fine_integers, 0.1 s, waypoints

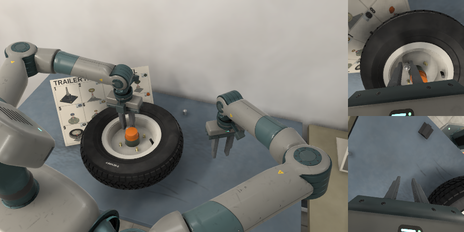R 635 -222 157, -1 0 -100, -67 75 0, 39. L 573 156 160, 0 1 -100, 21 -98 -1, 25. Base. Camera -66 -404 1086, 61 33 -72, 49 -87 1
63522,-22201,15743,11164,-29306,-50,3946,57282,15610,15960,-31185,-3303,-52,2518,0,0,0

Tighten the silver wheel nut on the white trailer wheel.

63510,-22201,15713,11056,-29413,-95,3946,56828,16213,15956,-27110,-15793,0,2518,9,-14,0
